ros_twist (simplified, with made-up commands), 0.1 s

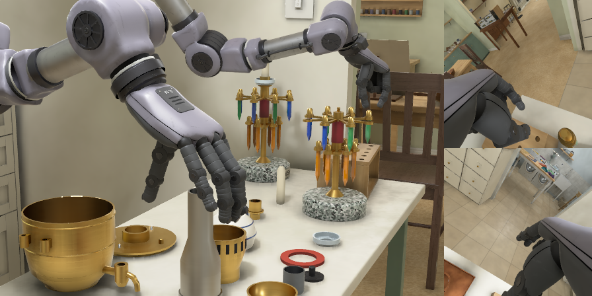R 600 -440 270, 0 0 -100, 100 0 0, 96, tips 15 -12 123, 26 105 124, 5 106 125, -16 106 122, -40 102 103. L 544 518 253, 0 0 -100, -55 -83 0, 12, tips 15 -27 124, 22 -66 126, 5 -43 74, -11 -40 66, -27 -38 59. Base. Camera 989 -1107 506, -45 86 -22, 88 47 1

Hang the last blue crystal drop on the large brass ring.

right_twist: {linear: {x: 0.000, y: 0.000, z: 0.000}, angular: {x: 0.00, y: 0.00, z: 0.00}}
right_gripper: {position: 0.096}
right_thumb: {thumb_x: 0.000, thumb_y: 0.000, thumb_z: 0.000}
right_index: {index_x: 0.000, index_y: 0.000, index_z: 0.000}
right_middle: {middle_x: 0.000, middle_y: 0.000, middle_z: 0.000}
right_ring: {ring_x: 0.000, ring_y: 0.000, ring_z: 0.000}
right_little: {little_x: 0.000, little_y: 0.000, little_z: 0.000}
left_twist: {linear: {x: -0.054, y: 0.195, z: -0.097}, angular: {x: -0.01, y: 0.01, z: 0.26}}
left_gripper: {position: 0.013}
left_thumb: {thumb_x: 0.000, thumb_y: 0.000, thumb_z: 0.000}
left_index: {index_x: 0.000, index_y: 0.000, index_z: 0.000}
left_middle: {middle_x: 0.000, middle_y: 0.000, middle_z: 0.000}
left_ring: {ring_x: 0.000, ring_y: 0.000, ring_z: 0.000}
left_little: {little_x: 0.000, little_y: 0.000, little_z: 0.000}
cmd_vel: {linear: {x: 0.000, y: 0.000}, angular: {z: 0.00}}
